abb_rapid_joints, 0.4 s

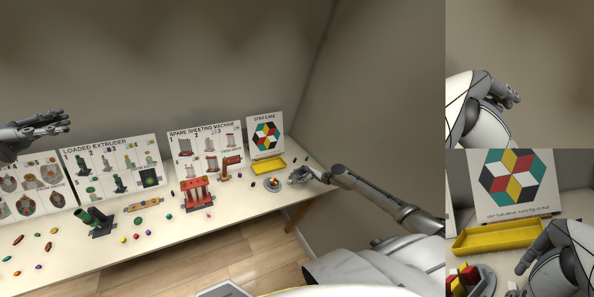R joints -11 62 -3 88 109 -34 -2, 490 -549 48, 19 67 -72, 96 -28 -1, 12, tips 15 31 135, 17 70 136, 7 47 80, -11 44 71. L joints 10 66 -3 134 37 -32 132, 598 287 516, 44 -90 -1, -89 -44 12, 104, tips 9 10 133, 25 -112 135, 7 -113 135, -11 -113 131. Torso joints 844. Base. Camera 133 -26 730, 71 -22 -67, -30 -95 0
T_ROB_R: MoveAbsJ [-11.3,61.7,-3.4,88.1,109.4,-33.9,-1.5], vmax, fine, tool0;
T_ROB_R: g_MoveTo 11.8;
T_ROB_R: Set_thumb [15.2,30.6,134.8];
T_ROB_R: Set_index [16.6,70.4,135.6];
T_ROB_R: Set_middle [7.0,46.8,79.7];
T_ROB_R: Set_ring [-10.8,43.6,71.2];
T_ROB_L: MoveAbsJ [9.7,66.2,-3.0,134.1,37.2,-32.1,132.5], vmax, fine, tool0;
T_ROB_L: g_MoveTo 103.7;
T_ROB_L: Set_thumb [8.8,9.9,133.1];
T_ROB_L: Set_index [24.9,-112.5,134.8];
T_ROB_L: Set_middle [6.5,-112.5,135.3];
T_ROB_L: Set_ring [-11.4,-113.2,131.3];
Set_torso [844.5];
Set_base [0.0,0.0,0.0];

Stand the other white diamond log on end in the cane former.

T_ROB_R: MoveAbsJ [-13.3,69.7,-15.7,101.2,65.4,-21.9,39.4], vmax, fine, tool0;
T_ROB_R: g_MoveTo 12.0;
T_ROB_R: Set_thumb [15.1,30.7,134.8];
T_ROB_R: Set_index [16.5,70.2,135.5];
T_ROB_R: Set_middle [7.0,46.8,79.9];
T_ROB_R: Set_ring [-10.8,43.7,70.7];
T_ROB_L: MoveAbsJ [9.8,66.4,-2.9,134.2,37.3,-32.2,132.6], vmax, fine, tool0;
Set_torso [843.4];
Set_base [0.1,0.1,0.0];
